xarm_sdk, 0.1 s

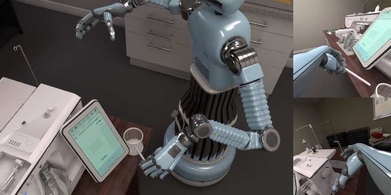R 552 -104 1185, 40 71 -58, 87 -49 0, 108, tips 16 23 126, 25 155 127, 7 155 127, -11 156 122, -28 156 103. L 529 332 907, 29 -53 -80, -84 -54 5, 0, tips 15 -83 125, 25 -98 128, 7 -93 127, -11 -90 122, -28 -93 106. Camera 763 843 1947, -27 -59 -77, -91 41 0
right.set_servo_cartesian([552.5, -103.5, 1185.4, -179.6, -54.5, 60.4])
right.set_gripper_position(850)
right.move_thumb(16.1, 22.8, 126.3)
right.move_index(24.9, 155.3, 127.3)
right.move_middle(6.5, 155.1, 127.3)
right.move_ring(-11.4, 155.8, 122.5)
right.move_little(-28.0, 155.9, 103.0)
left.set_servo_cartesian([529.1, 331.8, 907.0, 176.2, -36.8, -54.9])
left.set_gripper_position(0)
left.move_thumb(15.2, -83.2, 125.0)
left.move_index(25.2, -97.6, 128.3)
left.move_middle(6.6, -93.3, 127.1)
left.move_ring(-10.9, -90.1, 122.0)
left.move_little(-27.6, -92.8, 106.4)

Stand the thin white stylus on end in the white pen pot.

right.set_servo_cartesian([552.4, -103.7, 1185.4, -179.6, -54.5, 60.4])
left.set_servo_cartesian([526.8, 323.8, 928.3, 182.0, -33.1, -64.8])
left.move_thumb(17.4, -90.6, 122.0)
left.move_index(23.4, -89.0, 125.9)
left.move_middle(6.4, -92.1, 126.6)
left.move_ring(-10.9, -90.0, 122.0)
left.move_little(-27.7, -93.1, 106.3)
